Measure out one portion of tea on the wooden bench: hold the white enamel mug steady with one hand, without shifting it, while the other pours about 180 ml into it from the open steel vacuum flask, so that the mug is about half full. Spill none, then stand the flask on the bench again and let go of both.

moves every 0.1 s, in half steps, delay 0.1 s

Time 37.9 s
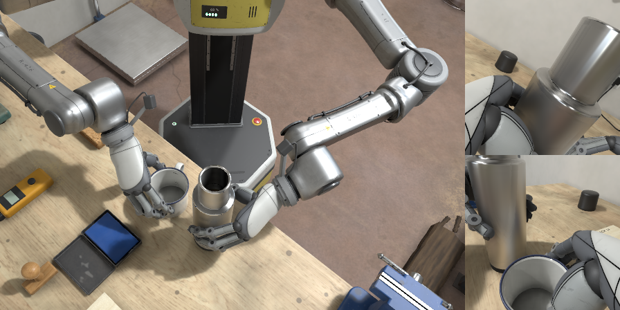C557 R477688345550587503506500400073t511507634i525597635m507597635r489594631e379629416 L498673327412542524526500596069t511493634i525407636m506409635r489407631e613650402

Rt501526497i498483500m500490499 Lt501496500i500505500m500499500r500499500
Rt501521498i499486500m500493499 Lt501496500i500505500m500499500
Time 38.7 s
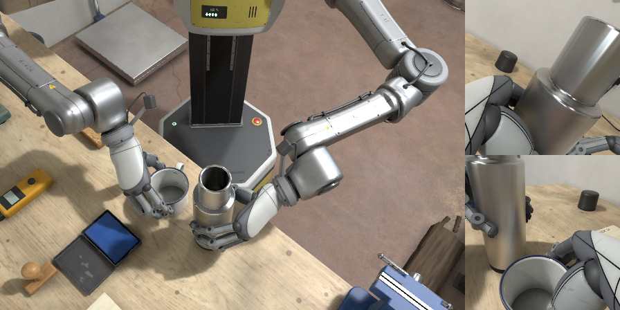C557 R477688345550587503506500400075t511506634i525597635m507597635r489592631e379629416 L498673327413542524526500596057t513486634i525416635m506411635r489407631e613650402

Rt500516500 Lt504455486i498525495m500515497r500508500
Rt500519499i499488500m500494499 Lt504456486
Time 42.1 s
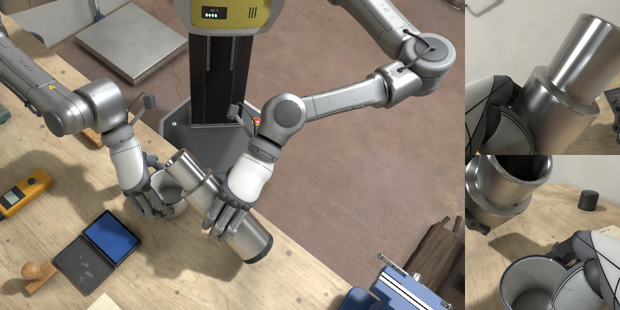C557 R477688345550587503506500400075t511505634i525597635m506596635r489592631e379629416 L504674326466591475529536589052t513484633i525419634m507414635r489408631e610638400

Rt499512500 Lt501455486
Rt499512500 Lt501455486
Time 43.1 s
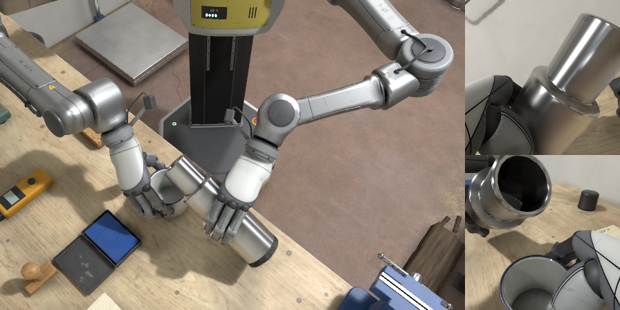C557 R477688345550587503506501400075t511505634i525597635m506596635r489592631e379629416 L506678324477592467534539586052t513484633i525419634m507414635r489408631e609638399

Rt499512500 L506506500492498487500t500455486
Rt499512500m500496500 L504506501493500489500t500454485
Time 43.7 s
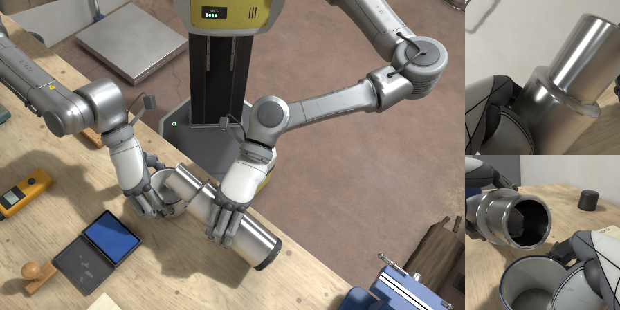C557 R477688345550587503506501400075t511505634i525597635m507596635r489592631e379629416 L508681323488591461538541583052t513484633i526419635m507414635r489408631e607639398

Rt499512500 L503500503496500492500t500454486
Rt499512500 L503498503496500494500t500454486
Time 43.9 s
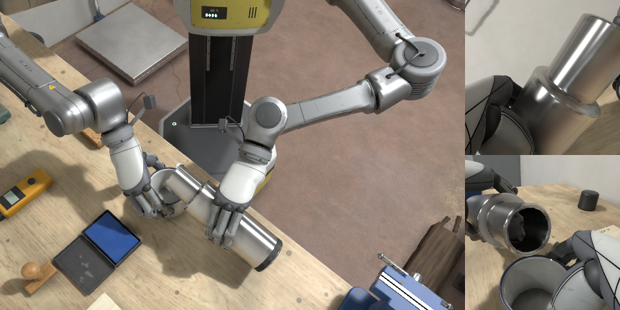C557 R477688345550587503506501400075t511505634i525597635m507596635r489592631e379629416 L508682323490591459539542582052t513484633i526419635m507414635r489408631e606639398

Rt499512500 L503498505496500494500t500454486e494496498
Rt499512500 L503496503497500495500t500454486r500508499e494496498
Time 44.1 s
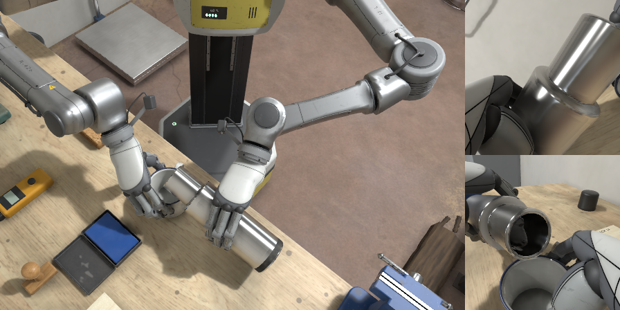C557 R477688345550587503506501400075t511505634i525597635m507596635r489592631e379629416 L508682323492590458540542582052t513484633i526419635m507414635r489408631e606640398

Rt499512500 L503492503497500495500t500454486e494492498
Rt499512500 L503492503497500495500t500454486e493492496
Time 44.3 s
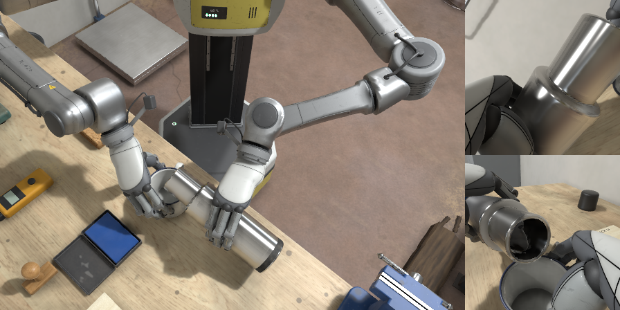C557 R477688345550587503506501400075t511505634i525597635m507596635r489592631e379629416 L508683323493590457540542581052t513484633i526419635m507414635r489408631e605639398

Rt499512500 L503492505496500494500t500454486e493492496
Rt499512500 L501492504496500494500t500454486
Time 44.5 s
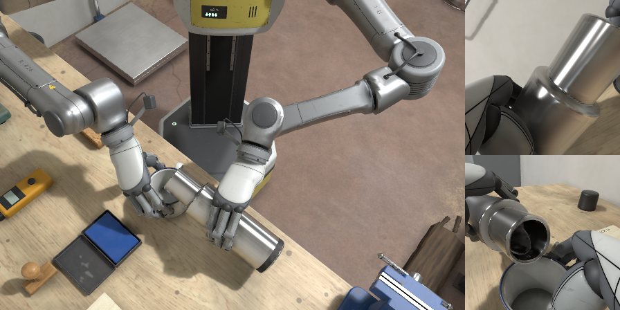C557 R477688345550587503506500400075t511505634i525597635m507596635r489592631e379629416 L509683323494590456541542581052t513484633i526419635m507414635r489409631e605638398

Rt499512500 L501490504497500495500t500454486
Rt499512500 L503490505497500495500t500454486
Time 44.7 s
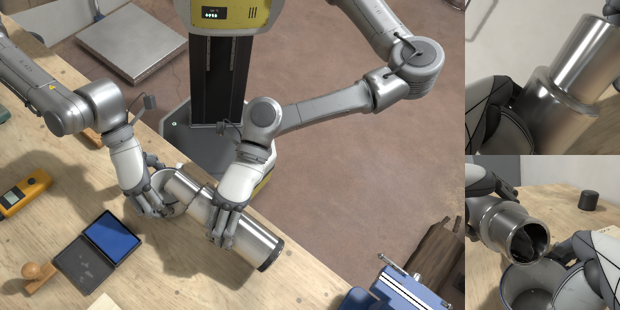C557 R477688345550587503506501400075t511505634i525597635m507596635r489592631e379629416 L509683323496589455542543580052t513484633i526419635m507414635r489409631e605638397

Rt499512500 L503488505497500495500t500454486
Rt499512500 L503488503496500494500t500454486
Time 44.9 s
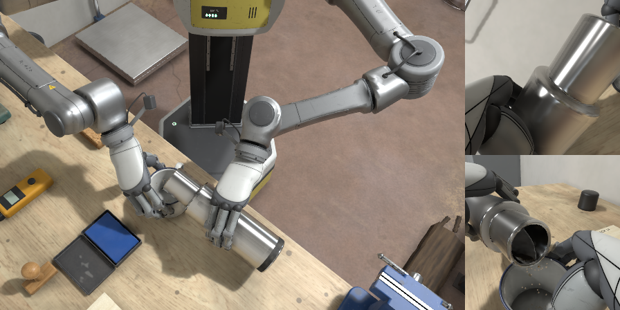C557 R477688345550587503506501400075t511505634i525597635m507596635r489592631e379629416 L509682323498589454542543580052t513484633i526419635m507414635r489409631e604637397

Rt499512500 L501488503t500454486
Rt499512500 L501490504497500495500t500454486
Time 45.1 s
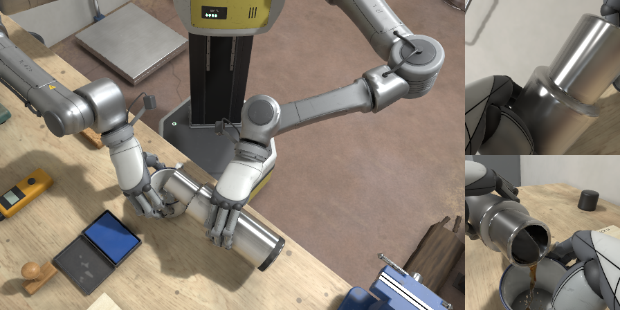C557 R477688345550587503506501400075t511505634i525597635m507596635r489592631e379629416 L509682323499588453543543579052t513484633i526419635m507414635r489409631e604637397

Rt499512500 Lt500454486
Rt499512500 Lt500454486
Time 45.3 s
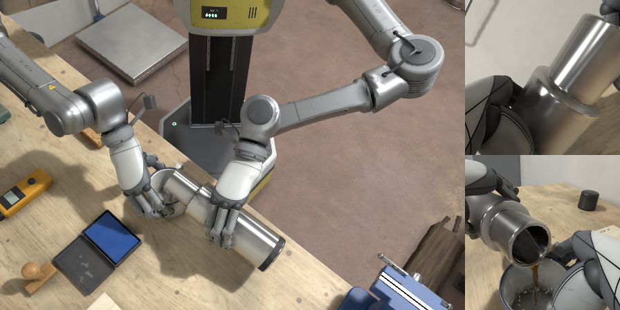C557 R477688345550587503506501400075t511505634i525597635m507596635r489592631e379629416 L509681322500588452543543579052t513484633i526419635m507414635r489409631e604637397

Rt499512500 Lt500454486
Rt499512500 L503492503t500454486
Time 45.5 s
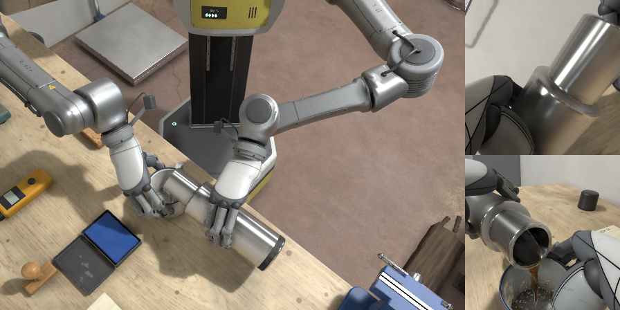C557 R477688345550587503506501400075t511505634i525597635m507596635r489592631e379629416 L509681323501588452544543579052t513484633i526419635m507414635r489409631e603637397

Rt499512500 Lt500454486
Rt499512500 Lt500454486
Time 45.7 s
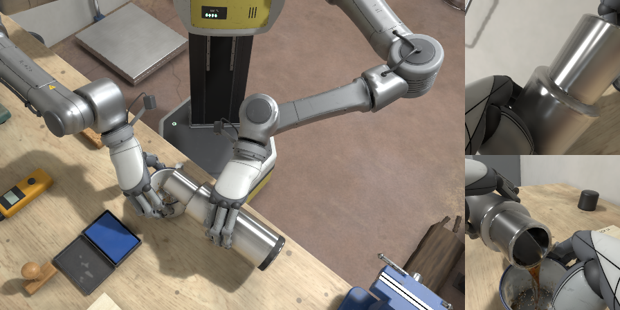C557 R477688345550587503506501400075t511505634i525597635m507596635r489592631e379629416 L509681322501588452544543579052t513484633i526419635m507414635r489409631e604637397

Rt499512500 L503492505t500454486
Rt499512500 Lt500454486
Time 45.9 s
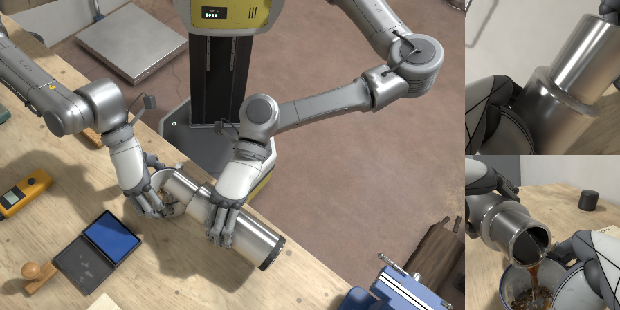C557 R477688345550587503506501400075t511505634i525597635m507596635r489592631e379629416 L509681322501588452544543579052t513484633i526419635m507414635r489409631e604636397

Rt499512500 Lt500454486
Rt499512500 Lt500454486
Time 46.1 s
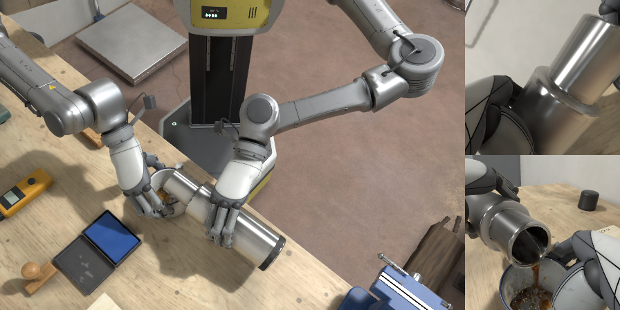C557 R477688345550587503506501400075t511505634i525597635m507596635r489592631e379629416 L509681322500588452544543579052t513484633i526419635m507414635r489409631e604636397

Rt499512500 Lt500454486
Rt499512500 Lt500454486
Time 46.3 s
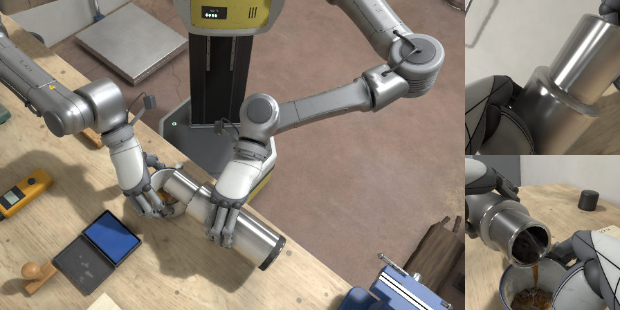C557 R477688345550587503506501400075t511505634i525597635m507596635r489592631e379629416 L509681322500588452544543579052t513484633i526419635m507414635r489409631e604636397

Rt499512500 Lt500454486
Rt499512500 L503492503t500454486
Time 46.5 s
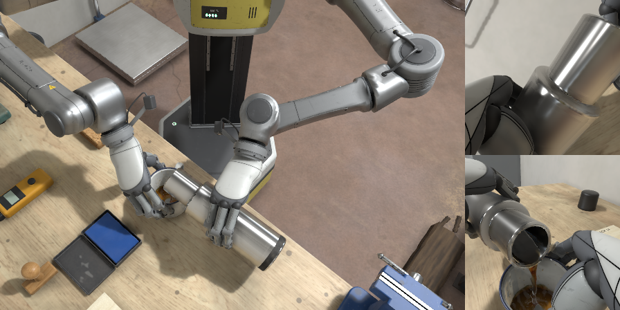C557 R477688345550587503506501400075t511505634i525597635m507596635r489592631e379629416 L509681322500588452544543579052t513484633i526419635m507414635r489409631e604636397

Rt499512500 L503492503499500497500t500454486
Rt499512500 L503490503497500497500t500454486
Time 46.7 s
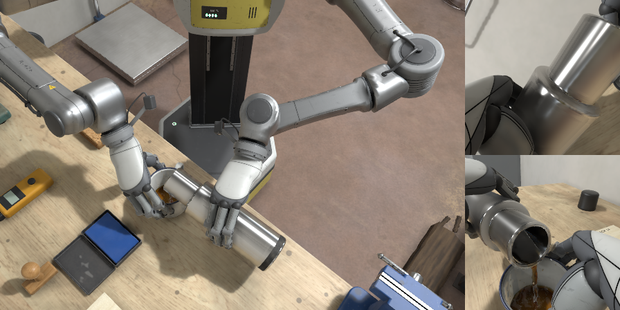C557 R477688345550587503506501400075t511505634i525597635m507596635r489592631e379629416 L509681322500588452544543579052t513484633i526419635m507414635r489409631e604636397

Rt499512500 L501488504497500497500t500454486
Rt499512500 L501488504497500495500t500454486
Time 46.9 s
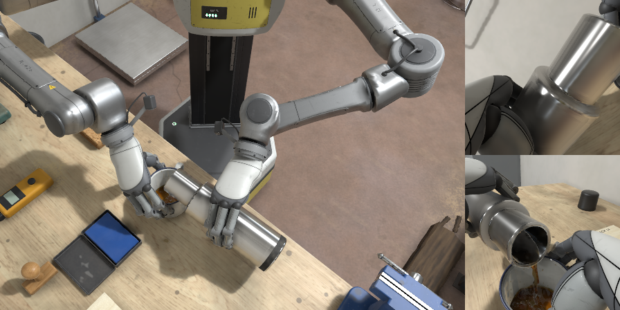C557 R477688345550587503506501400075t511505634i525597635m507596635r489592631e379629416 L509681322501587451544543579052t513484633i526419635m507414635r489409631e604636397

Rt499512500 L501488504497500495500t500454486
Rt499512500 L501488504496500494500t500454486
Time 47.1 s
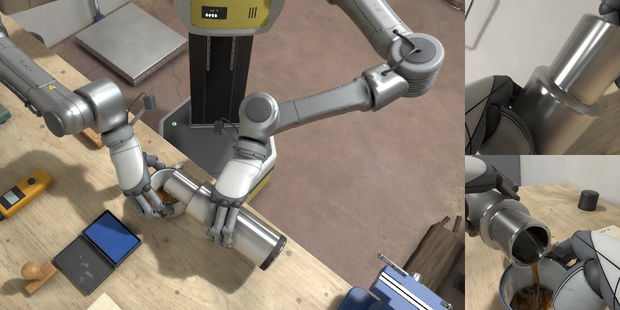C557 R477688345550587503506501400075t511505634i525597635m507596635r489592631e379629416 L509680322502587451545543578052t513484633i526419635m507414635r489409631e603636397

Rt499512500 Lt500454486
Rt499512500 L503490505497500497500t500454486
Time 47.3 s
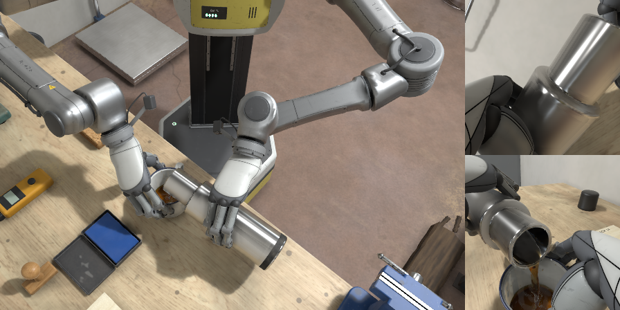C557 R477688345550587503506501400075t511505634i525597635m507596635r489592631e379629416 L509680322504586450545543578052t513484633i526419635m507414635r489409631e603635397

Rt499512500 L503492505499500497500t500454486
Rt499512500 Lt500454486i497522495
